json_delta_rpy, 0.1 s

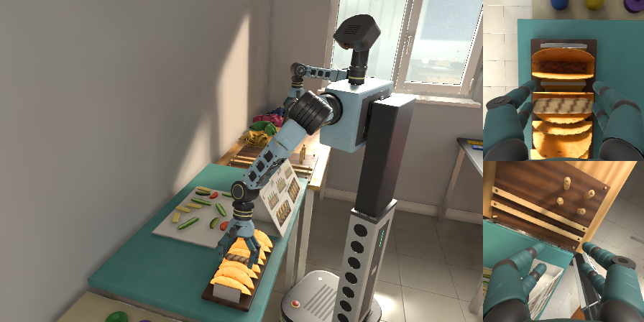R 454 -199 1147, 0 0 -100, -67 -74 0, 53, tips 19 -35 131, 19 35 131, -19 35 131, -19 -35 131. L 62 637 922, -13 28 -95, 91 41 0, 81, tips 19 50 131, 19 -47 132, -19 -55 131, -19 53 131. Base. Camera -494 1212 1629, 62 -66 -42, -72 -69 1

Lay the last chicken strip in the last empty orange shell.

{"left": {"position": {"x": 0.0, "y": 0.4, "z": -8.5}, "rotation": {"roll": -0.1, "pitch": 0.1, "yaw": -0.4}}}
